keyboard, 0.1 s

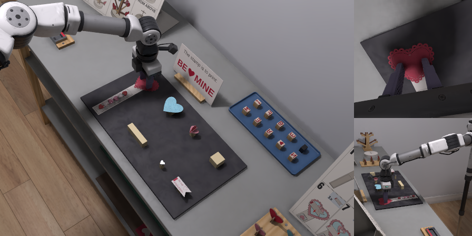R -12 1016 846, 0 100 0, 51 0 -86, 34. Base. Camera 1040, 7 82 57, 100 -9 0

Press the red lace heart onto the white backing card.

> x3
